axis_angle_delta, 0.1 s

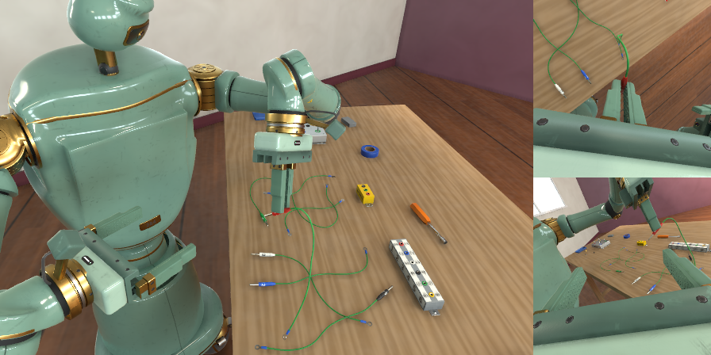R 493 -121 260, -15 99 -7, 99 15 -7, 110. L 554 72 243, 28 -34 -90, 12 -92 38, 7. Camera 891 -285 625, -60 58 -55, 69 72 0

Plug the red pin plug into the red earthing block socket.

right position: 0.0 0.1 0.0; rotation: -0.64 -0.77 -0.07 0.1
left position: -0.7 5.2 -1.2; rotation: 0.17 -0.58 -0.79 13.2; gripper: 0.0
